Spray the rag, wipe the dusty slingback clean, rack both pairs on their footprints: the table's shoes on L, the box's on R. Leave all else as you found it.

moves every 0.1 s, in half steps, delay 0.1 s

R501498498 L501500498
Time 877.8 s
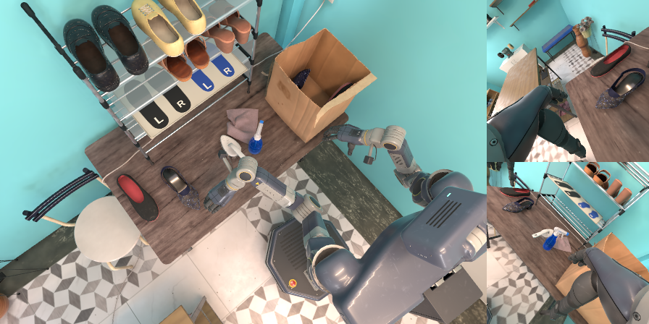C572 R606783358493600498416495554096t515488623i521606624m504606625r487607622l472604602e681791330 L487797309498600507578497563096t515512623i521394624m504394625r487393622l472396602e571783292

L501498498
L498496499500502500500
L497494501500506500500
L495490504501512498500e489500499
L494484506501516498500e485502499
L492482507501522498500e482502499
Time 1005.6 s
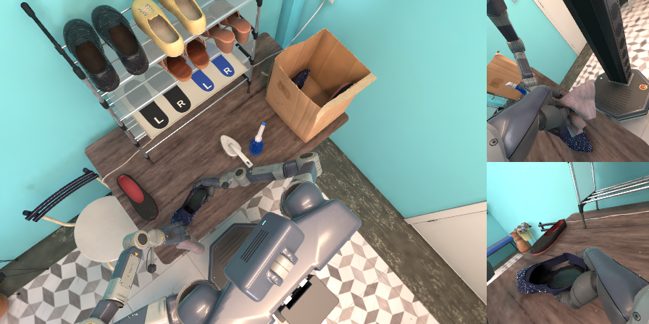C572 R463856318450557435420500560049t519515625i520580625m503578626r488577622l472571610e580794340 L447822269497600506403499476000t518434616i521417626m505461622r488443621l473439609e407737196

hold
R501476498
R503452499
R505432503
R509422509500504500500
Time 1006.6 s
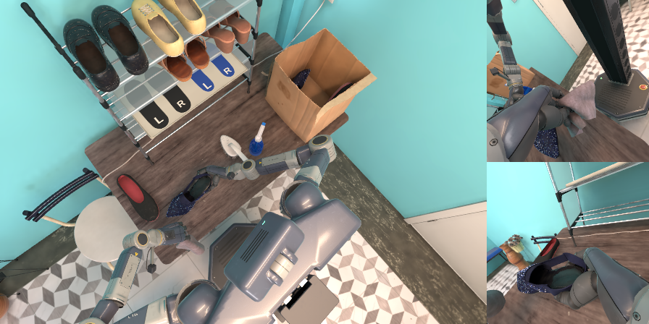C572 R471826330439557446434499575049t519515625i520580625m503578626r488577622l472571610e592772349 L447822269497600506403499476000t518434616i521417626m505461622r488443621l473439609e407737196

R544432561500530500500e549442490
R543432560500530500500e543436492
R544432558499530502500
R544432558499530502500
R544432558500532500500
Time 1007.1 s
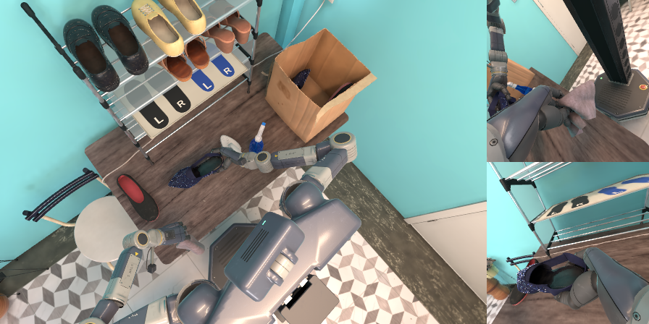C572 R483805350424558469461500592049t519515625i520580625m503578626r488577622l472571610e605755345 L447822269497600506403499476000t518434616i521417626m505461622r488443621l473439609e407737196

R544432558500532500500
R543432560499530502500
R543432560499530502500
R542432557500530500500
R542432557502530501500
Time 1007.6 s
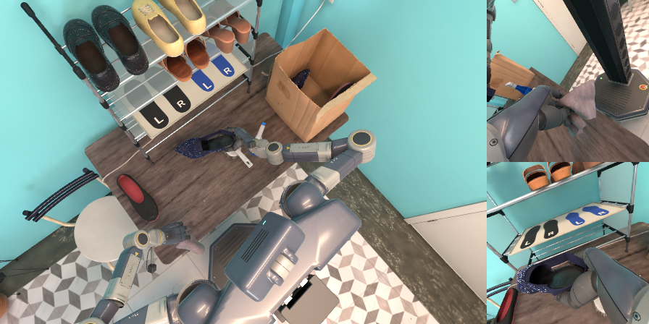C572 R494789366419558490488500599049t519515625i520580625m503578626r488577622l472571610e612735339 L447822269497600506403499476000t518434616i521417626m505461622r488443621l473439609e407737196

R541432559502532501500e509448475
R536440551499532502500e505468482
R530452541501532503500e498480495 Le502508496
R522468530502534501500e494508511
R514480521501534503500e488540526
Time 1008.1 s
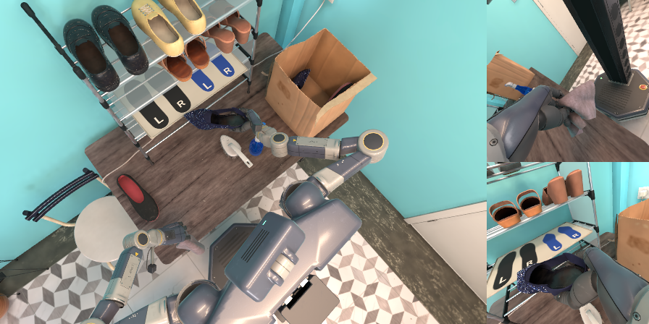C572 R502774380420557516519500598049t519515625i520580625m503578626r488577622l472571610e613727336 L447822269497600506403499476000t518434616i521417626m505461622r488443621l473439609e407738196

R509488516501534503500e482556538
R508492514502536501500e471560548
R506496510502536501500e460562553
R504496509501536503500e446560553
R502496508503536504500e437558552
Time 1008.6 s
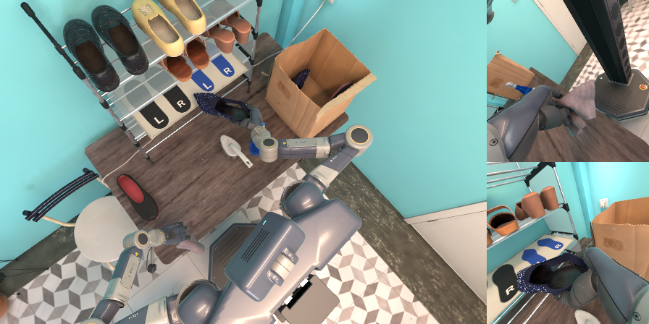C572 R505773386429556542551500586049t519515625i520580625m503578626r488577622l472571610e604742348 L447822269497600506403499476000t518434616i521417626m505461622r488443621l473439609e407738196

R502496508504536502500e432558549
R502498508502534501500e434558541
R503498506501530503500e438550530
R503498504501522503500
R501498503502514501500
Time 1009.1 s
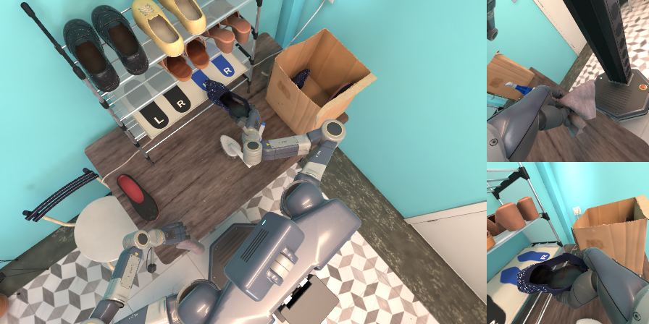C572 R506772389443555561574500568049t519515625i520580625m503578626r488577622l472571610e588755357 L447822269497600506403499476000t518434616i521417626m505461622r488443621l473439609e407738196

hold
R501498498502502501500
hold
hold
R497498501
R487498516
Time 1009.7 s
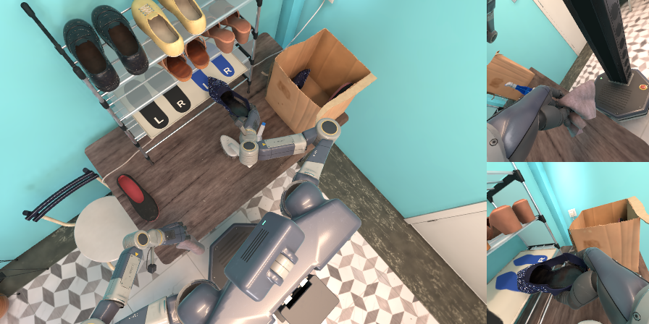C572 R506772389445555563576500565049t519515625i520580625m503578626r488577622l472571610e586755358 L447822269497600506403499476000t518434616i521417626m505461622r488443621l473439609e407738196

R473500533
R459502550e465496515
R449502561501500498500e455492519
R445502563e451494519
R445504563e447492517
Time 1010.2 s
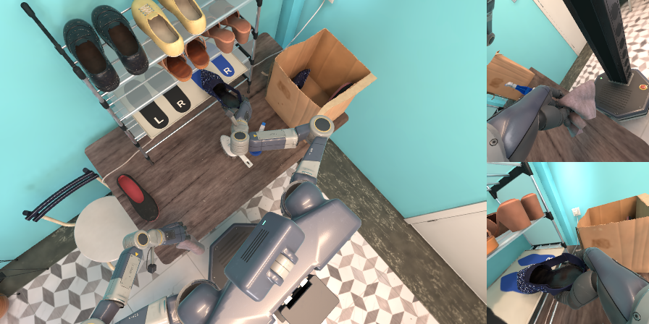C572 R495773402446555563576499565049t519515625i520580625m503578626r488577622l472571610e576754362 L447822269497600506403499476000t518434616i521417626m505461622r488443621l473439609e407738196

R447502564e451494514
R447502564e443496512
R446502566503500499500e441494511
R448502563e441496509
R456506551500500500500e447500505
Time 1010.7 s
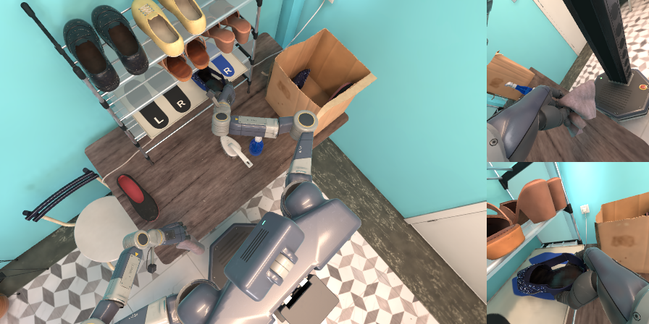C572 R478775422447555564576498565049t519515625i520580625m503578626r488577622l472571610e561753365 L447822269497600506403499476000t518434616i521417626m505461622r488443621l473439609e407738196

R468512537500500500500e462502502
R481516522
R492516511498500499500
R496512507
R496508503t502551481i501471493r500494499
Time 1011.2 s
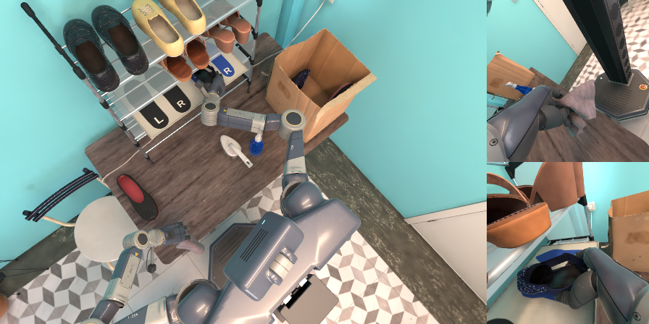C572 R472779429447557563576498565049t519515625i520580625m503578626r488577622l472571610e554754365 L447822269497600506403499476000t518434616i521417626m505461622r488443621l473439609e407738196

Rt500540488i501478496m501489497r500497499l500502500
Rt497514497i501494499m501499499r500504500l499509501
Rt496496500i501505500m501507500r500509500l500512500
Rt497493500i501506500m500507500r500508500l501513499
Rt498492500m500505500r500505500
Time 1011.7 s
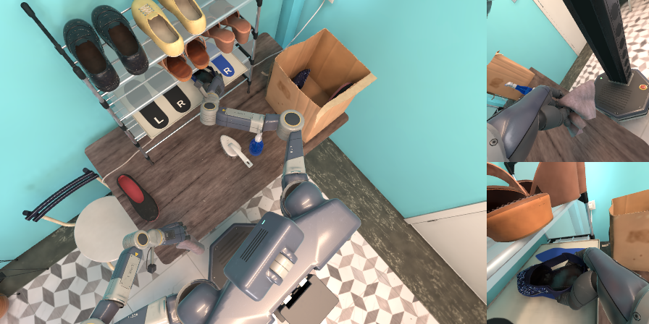C572 R471780429447557563576498565055t516513625i521583626m504583625r487584622l472582610e554754365 L447822269497600506403499476000t518434616i521417626m505461622r488443621l473439609e407738196

Ri500503500m500502500
Rt500499500i500501500
Rt501502500r500497500l500498500
Rt501510500i500495500m500497500r500495500l500496500
Rt501519498i500490499m500495499
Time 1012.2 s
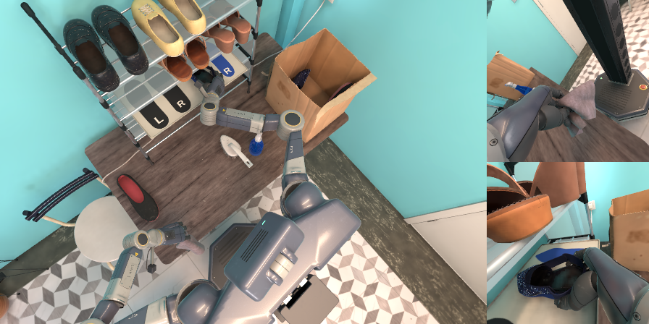C572 R471780429447557563576498565057t515513625i521584626m504585625r487583622l473584609e554754365 L447822269497600506403499476000t518434616i521417626m505461622r488443621l473439609e407738196

Rt501522497i500487499m500493499r500496500l500497500
Rt501514498i500490499m500494499r500494500l500495500
Rt500504499i500494500m500496500r500499500l500495500
Rt500498500i500497500m500498500l500496500
hold
Ri500498500 L497494496500498496500
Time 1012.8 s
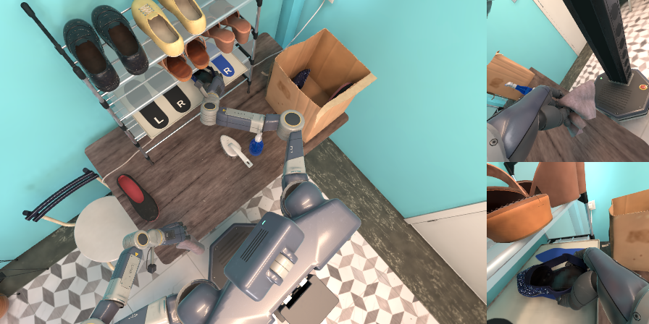C572 R472780429447557563576498565054t515512624i521582625m504581625r487581622l473578609e554754365 L447822269497600506403499476000t518434616i521417626m505461622r488443621l473439609e407738196

R501498498t500497500i500502500m500503500r500503500l500505500 L485484490503490486500
Rt500492500i500507500m500508500r500509500l500512500 L473472483504480475500
Rt500490500i500509500m500510500r500511500l500514499 L461462476505472466500
Rt500492500i500507500l500507499 L454456472508468461500t499499500i499504500
Rm500504500l500504499 L455454471507466458500t500495497i499507499m500500499
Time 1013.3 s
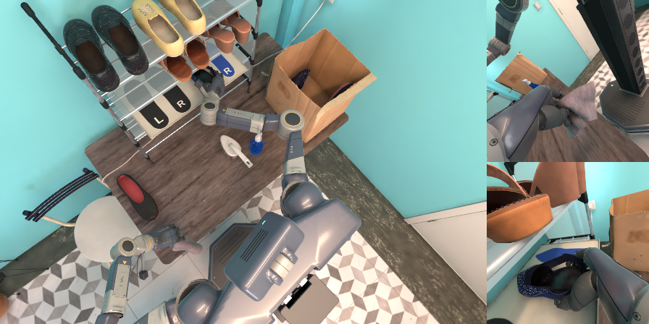C572 R471780429447557563576498565073t515503624i521591625m504591625r487592622l473591608e554754365 L439814265521597513413524458000t518434616i521418626m505461622r488443621l473439609e415744179

R505498496 L454452472507464458500t501491494i499510499m500501499
R516496484 L454454472507464458500t501488492i499512499m500502499r500501500
R528492470 L455456471508466456500t502485489i499515498m500503498r500501499
R536488458e535496499 L457456470508466456500t503484487i499516498m500504497
R544486449e540496497 L457456470507466458500m500503498
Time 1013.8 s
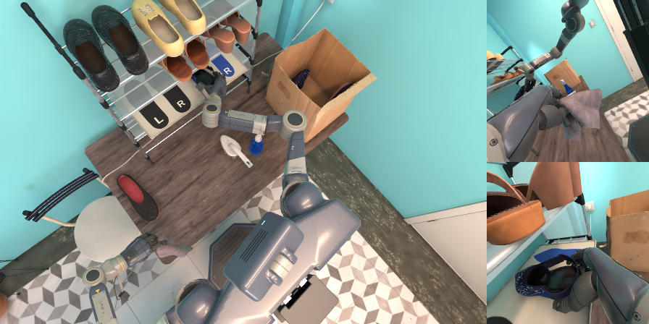C572 R475779425447557563576498565076t515501624i521592625m504592625r487592622l473592608e559754365 L428802258548582531444556439000t517431614i521418626m505462620r488444620l473439609e425751166

R550486441e549498495 L460458473506468460500t503485488r500502499
R553486433501498498500e549496493 L467464477505472466500
R548484428503494495500e546496491 L477476483504480477500r500502500
R532482429506488489500t500494500i500506500m500506500r500506500l500507497e533492493 L488486489501488485500t503486489
R502478433511478483500t500487498i500512499m500514500r500514500l499512494e514480499 L496494495t502493495i499511499m500501500r500498501
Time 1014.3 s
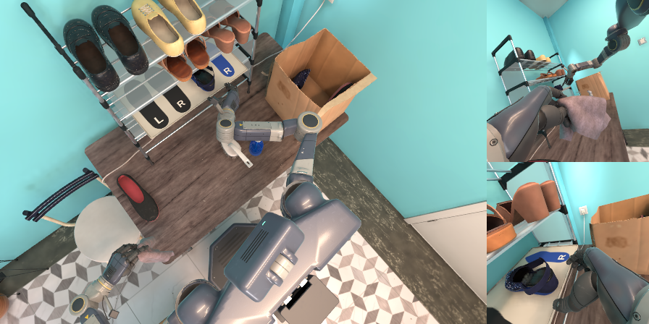C572 R488775407446557562574495568077t515501624i521592625m504593625r487593622l473592608e572753363 L419792252560563549480571432000t517430613i522418626m505462620r488446620l473439609e432754161

R475474436517468477500e500464504 Lt501499500i499506500m500498502r500495502
R457470440522462473500t500493499i500507499e487458507 Lt500506503i499502500m500497502
R449468440524460472500e482454508 Lt500505503r500498500
R447472439523460471500e476452507 Lr500501500
R447476439523460471500e470456504 Lr500502499
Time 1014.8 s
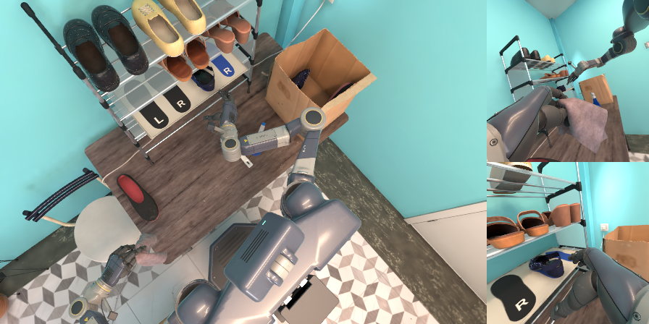C572 R477767388440559554540463584096t515487623i521606624m504606625r487606622l472601604e569742365 L419791252561562549482571432000t518434616i521418626m505461621r488442621l473439609e432754161

R445484438524460472500e470460504
R443492437524460472500e462464502 Lt499502501r500499500
R441500433524460472500e458466502 Lr500499500
R440508431524460472500e456470501
R440514431524460472500e451474498
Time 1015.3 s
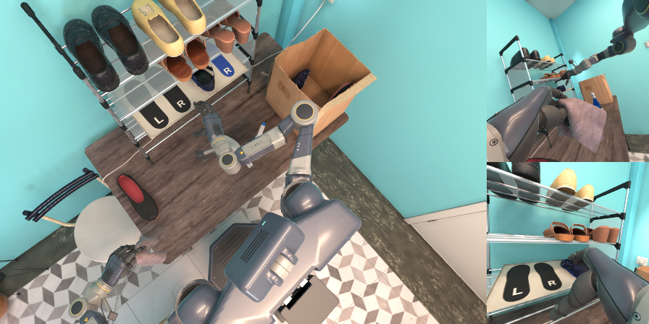C572 R462765371438564546498440580096t515488623i521606624m504606625r487606622l472601604e558732365 L419791252561562549482571432000t518434616i521418626m505461621r488443621l473439609e432754161

R438520430525462475500e444478499
R438526430525462475500e437482495
R437532427525462475500e436486492
R438536430525462475500e434488487
R439540432526462473500e437490486
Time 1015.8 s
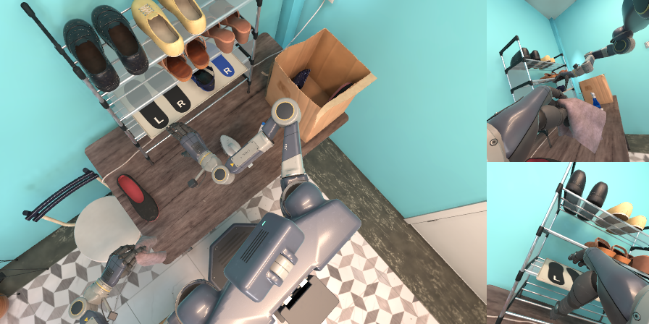C572 R444773350439568540456429554096t515488623i521606624m504606625r487606622l472601604e540727363 L419791252561562549482571432000t518434616i521418626m505461621r488443620l473439609e432754161

R442546434526462473500e440492485
R445552438524462472500e442494482
R447558443524464472500e441498479
R448562449525464475500e442502477
R449568452525464475500e438502471
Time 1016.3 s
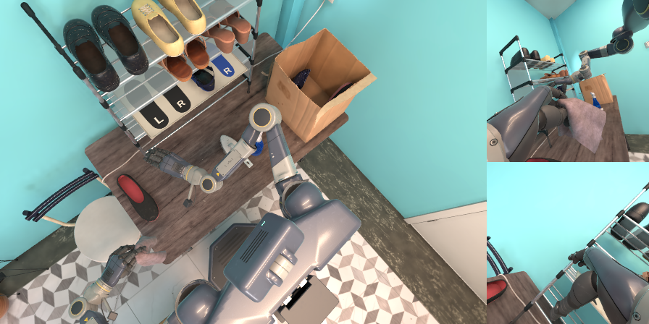C572 R428788333444574537425436515096t515488623i521606624m504606625r487606622l472601604e522726357 L419791252560562549482571432000t518434616i521418626m505461621r488443620l473439609e432754161

R452574455526464473500e444516474
R454578459526464473500e455538482
R457582463526464473500e458548481
R456586464526466473500e454546475
R455588466526466473500e453550470
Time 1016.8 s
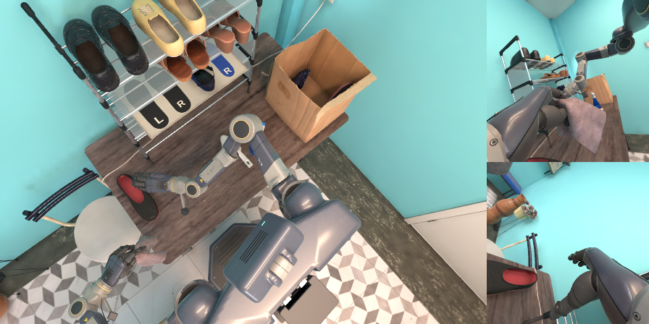C572 R414810321451578539413459471096t515488623i521606624m504606625r487606622l472601604e508734350 L419791252561562549482571432000t518434616i521418626m505461621r488443620l473439609e432754161

R457588465526464473500e449546461
R459586466526466473500e446540452
R461580467523468474500e443536442
R466572470519472478500e448530437
R477550480515480485500e462524449
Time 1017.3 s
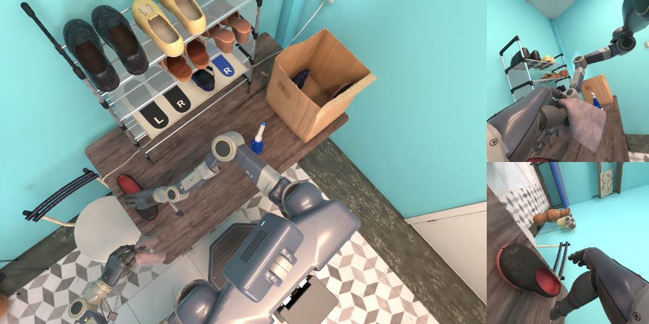C572 R401836311458579544423495436096t515488623i521606624m504606625r487606622l472601604e493745335 L419791252561562549482571432000t518434616i521418626m505461621r488443620l473439609e432754161

R488526489508488493500
R497508496
R503500499500500500500
hold
hold
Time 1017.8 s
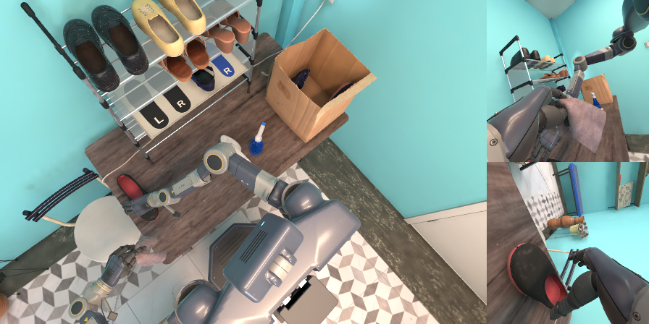C572 R399840309458579545427500432096t515488623i521606624m504606625r487606622l472601604e491746331 L419791252560562549482571432000t518434616i521418626m505461621r488443620l473439609e432754161

R502498501500500500500
hold
R503498499 L506498501
hold
hold
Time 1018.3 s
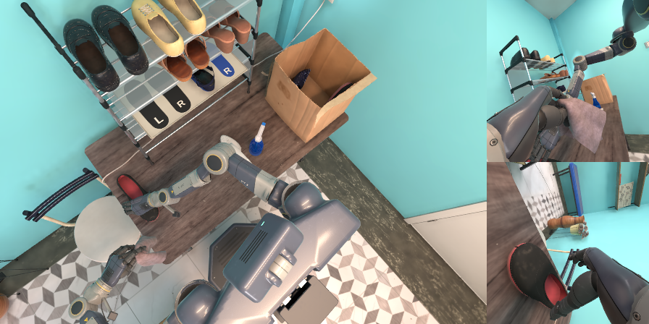C572 R399840309458579545427500432096t515488623i521606624m504606625r487606622l472601604e491746331 L419791252561562549482571432000t518434616i521418626m505461621r488443620l473439609e432754161

hold
hold
hold
hold
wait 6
R498514508
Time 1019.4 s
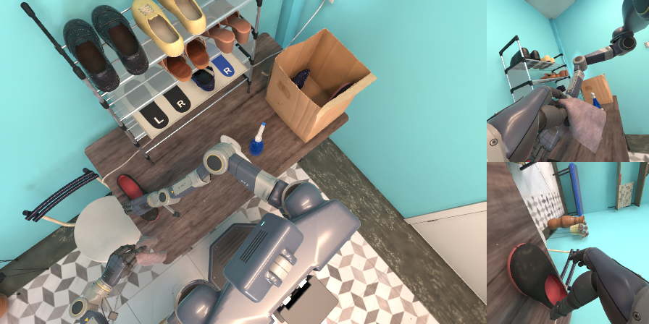C572 R399840309458579545427500432096t515488623i521606624m504606625r487606622l472601604e491746331 L419791252561562549482571432000t518434616i521418626m505461621r488443620l473439609e432754161

R490530518e500542496
R485544524500502500500
R481550531
R482550529499502502500
R484544525
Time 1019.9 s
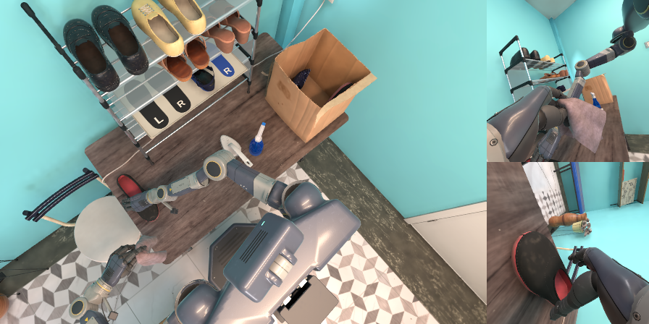C572 R394852316459579546426500433096t515488623i521606624m504606625r487606622l472601604e490759326 L419791252561562549482571432000t518434616i521418626m505461621r488443620l473439609e432754161

R488534518
R490522515
R494514511500500500500
R499508506
hold
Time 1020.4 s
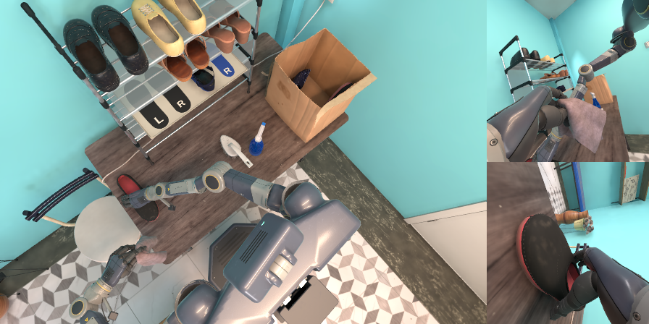C572 R391859320459579545426500433096t515488623i521607624m504606625r487606622l472601604e489766319 L419791252560562549482571432000t518434616i521418626m505461621r488443620l473439609e432754161

hold
Rt500504501m500495500r500496500l500496502
Rt500512501m500487500r500489500l500489505
Rt500512501m500487500r500489500l500489505
Rt500513500m500488500r500489500l500489502
Rt500512500m500500501r500489500l500495501
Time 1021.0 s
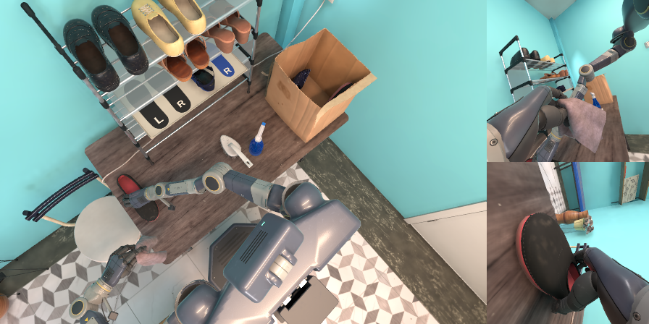C572 R391859320459579546426500433085t515500624i521607624m504594625r487593622l473587610e489767319 L419791252561562549482571432000t518434616i521418626m505461621r488443620l473439609e432754161

Rt500508501i500494502m500497500r500501500l500508497
Rt501526500i500484505m500491500r500504500
Rt502544494i499475505m500485499r500503500
Rt503548491i499474504m500484498r500494500
Rt503549490i500474504m500482498r501494500l500499501
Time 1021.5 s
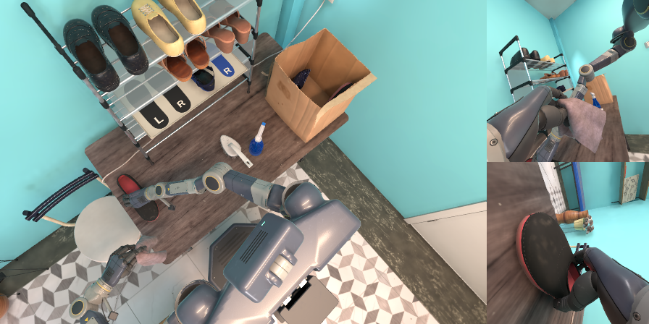C572 R391859320459579546425500433079t515503625i520602625m504594625r487593622l472595607e489766319 L419791252561562549482571432000t518434616i521418626m505461621r488443620l473439609e432754161

Ri500476504r501494500
Rt503549489
Rr500495500
hold
Rr500497500
R504496500
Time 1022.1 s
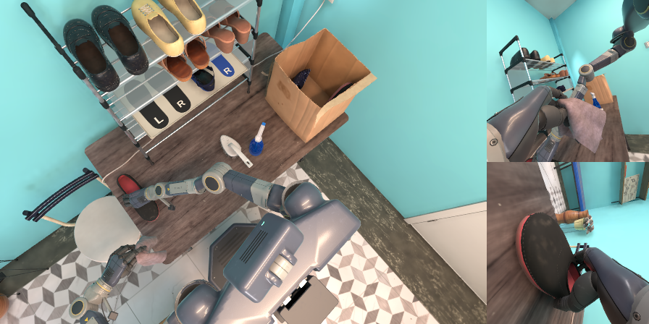C572 R391859320459579546426500433080t515503624i520603625m504594625r487592622l472594608e489766319 L419791252561562549482571432000t518434616i521418626m505461621r488443620l473439609e432754161

R505482498
R513470498499502502500
R533468490495510504500
R553470481492518507500e552506581
R565470476490526510500e558520573
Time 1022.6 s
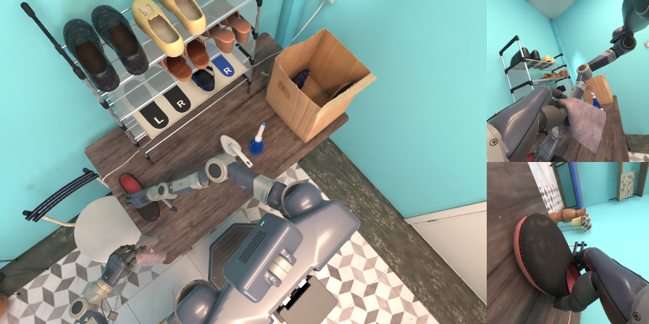C572 R399852317461580546419495441080t515503624i521603625m504593625r487592622l472594608e495764332 L419791252561562549482571432000t518434616i521418626m505461621r488443620l473439609e432754161

R574476477491534509500e554528552
R578484479493542505500e543530530
R577494485495548502500e525530509
R574502490496552498500e510528494
R570504493498554495500e500528484
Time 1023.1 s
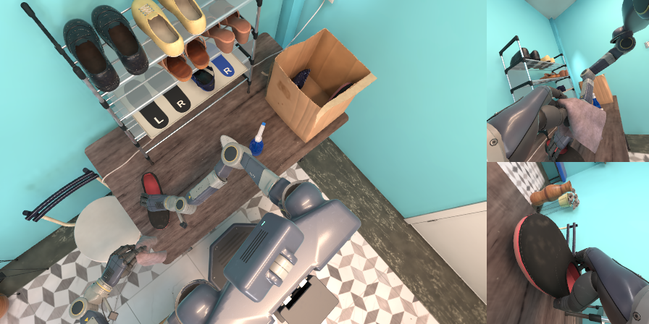C572 R420849314481582555402489482080t515503624i521603625m504593625r487592622l472594608e506772340 L419791252561562549482571432000t518434616i521418626m505461621r488443620l473439609e432754161

R569506494498554495500e493530476
R568508496499556493500i500476504e491530470
R567508498500556491500e489528466
R567508498500556491500e488528464
R566510500502556492500e490528465
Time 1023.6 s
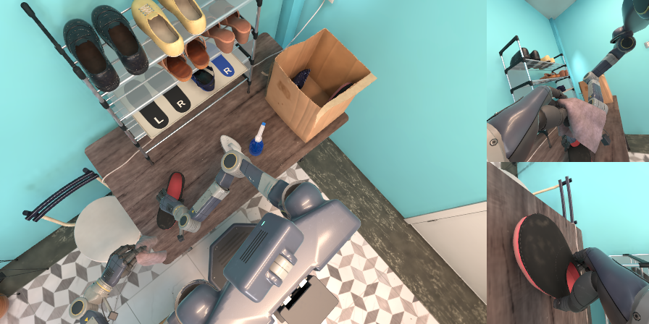C572 R439851314516582555406495535080t515503624i521602625m504593625r487592622l472594608e505780334 L419791252561562549482571432000t518434616i521418626m505461621r488443620l473439609e432754161

R565510501502556492500e490524465
R565510501500556491500e489514471
R564512501500554491500e491514475
R552516501501544494500e496518477
R534524500500528496500e500516479
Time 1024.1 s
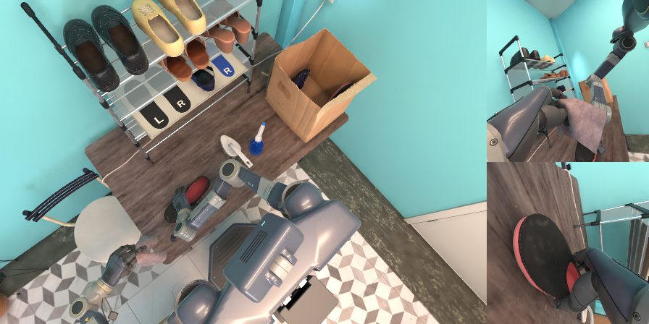C572 R455854315544580541432499573080t515503624i521602625m504593625r487592622l472594608e504785327 L419791252561562549482571432000t518434616i521418626m505461621r488443620l473439609e432754161

R518526501499514497500
R509522500i499478503
R504514500t502531497i499487503m500490499r500498500
Rt500505500i500499500m500498500r500499500
Rt500499500i501502500m500501500r500501500l500501500
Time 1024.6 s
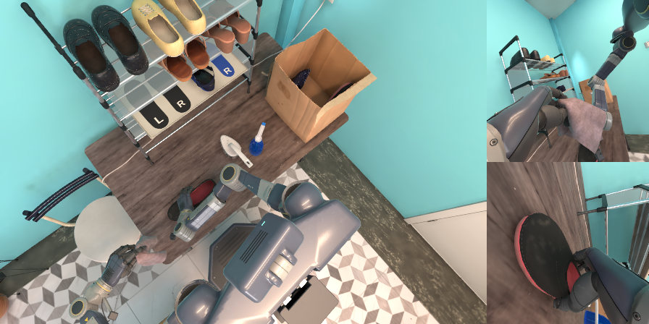C572 R457858315546580539435500576081t515502624i521603625m504594625r487592622l472594608e504787324 L419791252561562549482571432000t518434616i521418626m505461621r488443620l473439609e432754161

Rt499498500i501502499m500502500r500503500l500502499
Rt499498500m500504500r500504500l500504498
Rt500493500i500501500m500506500r500507500l500507497
Rt500486498i500501500m500510500r500512500l500507497
R503500499t500490498l499507496
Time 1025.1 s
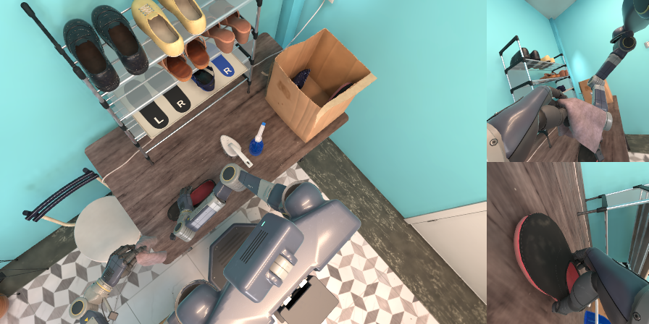C572 R457858315546580539435500576096t515491624i522606624m504602625r487601622l473599605e504787324 L419791252561562549482571432000t518434616i521418626m505461621r488443620l473439609e432754161

Rt500496499l499506497
hold
hold
Ri499500500
hold
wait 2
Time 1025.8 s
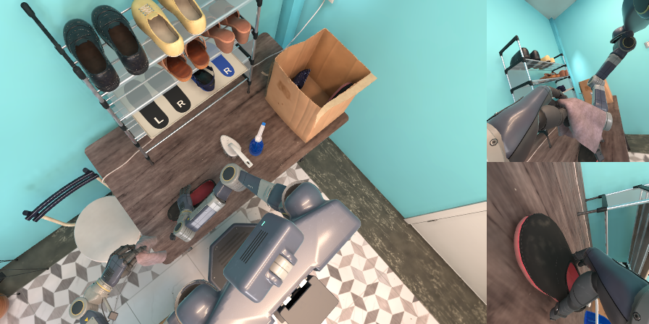C572 R457858315546580539435500576096t515487623i521606624m504606625r487606622l472604602e504787324 L419791252561562549482571432000t518434616i521418626m505461621r488443620l473439609e432754161

hold
Ri501500500
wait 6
Ri500499500
hold
hold
Ri501502499
hold
Ri501504499
hold
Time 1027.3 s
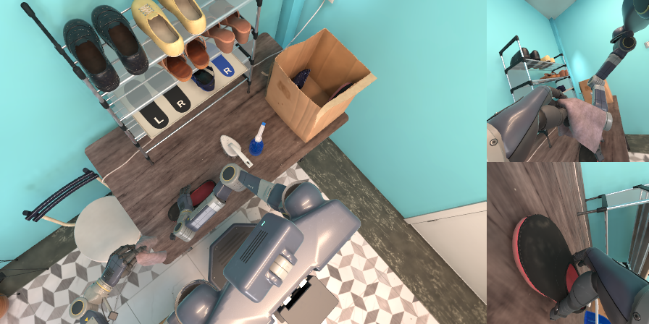C572 R457858315546580539435500576096t515487623i521604625m504606625r487606622l472604602e504787324 L419791252561562549482571432000t518434616i521418626m505461621r488443620l473439609e432754161

Ri500504498
hold
Ri500502499
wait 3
Ri500503499
Ri500504498
Ri500503499
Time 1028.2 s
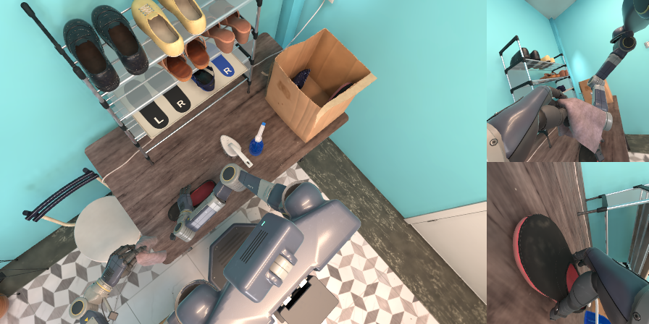C572 R457858315546580539435500576096t515487623i521606624m504606625r487606622l472604602e504787324 L419791252561562549482571432000t518434616i521418626m505461621r488443620l473439609e432754161

Ri500501500
Ri500501500
Ri500499500
hold
hold
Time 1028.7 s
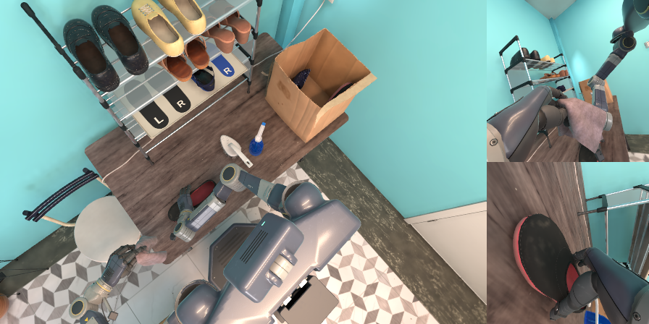C572 R457858315546580539435500576096t515487623i521604625m504606625r487606622l472604602e504787324 L419791252561562549482571432000t518434616i521418626m505461621r488443620l473439609e432754161

hold
Ri500504499
hold
Ri500504498
Ri500502499
Ri500501500
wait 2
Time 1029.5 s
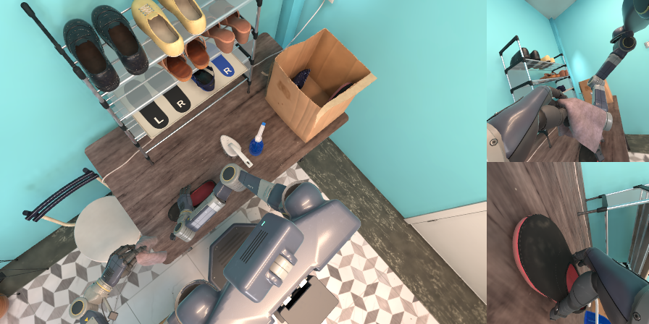C572 R457859315546580539435500576096t515487623i521606624m504606625r487606622l472604602e504787324 L419791252561562549482571432000t518434616i521418626m505461621r488443620l473439609e432754161

hold
hold
hold
R504498502
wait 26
R497478496
R495456493
